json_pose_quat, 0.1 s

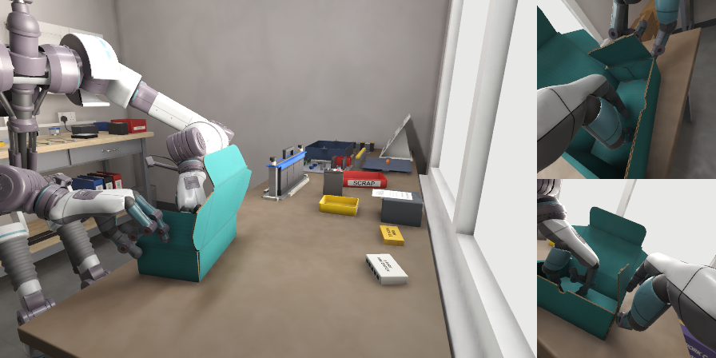R 676 -58 83, 34 41 -84, 78 37 50, 32, tips 20 22 153, 21 95 155, 9 54 93. L 643 83 22, 0 0 -100, -84 54 0, 10, tips 21 -35 151, 24 -78 153, 9 -54 91. Base. Camera 1187 -388 364, -53 81 -26, 83 55 0
{"right": {"position": [0.676, -0.058, 0.083], "rotation": [0.043, 0.487, 0.827, 0.276], "gripper": 0.032, "thumb": [0.020, 0.022, 0.153], "index": [0.021, 0.095, 0.155], "middle": [0.009, 0.054, 0.093]}, "left": {"position": [0.643, 0.083, 0.022], "rotation": [0.001, 0.479, -0.878, 0.002], "gripper": 0.010, "thumb": [0.021, -0.035, 0.151], "index": [0.024, -0.078, 0.153], "middle": [0.009, -0.054, 0.091]}, "base": [0.000, 0.000, 0.000]}

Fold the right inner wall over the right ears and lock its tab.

{"right": {"position": [0.677, -0.050, 0.083], "rotation": [0.059, 0.382, 0.881, 0.272], "gripper": 0.033, "thumb": [0.022, 0.022, 0.153]}, "left": {"position": [0.642, 0.084, 0.008], "rotation": [0.002, 0.479, -0.878, -0.004], "gripper": 0.022, "thumb": [0.022, -0.029, 0.153], "index": [0.022, -0.087, 0.155]}}
